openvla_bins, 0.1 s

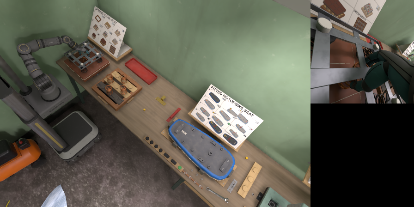R -636 -431 1785, -6 54 84, 100 -1 7, 44, tips 13 11 104, 18 68 105, 3 68 105. Base. Camera 1515, 7 -50 -86

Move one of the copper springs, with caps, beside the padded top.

128 129 128 128 128 128 94 127 114 132 129 138 130 128 134 129 128 128 128
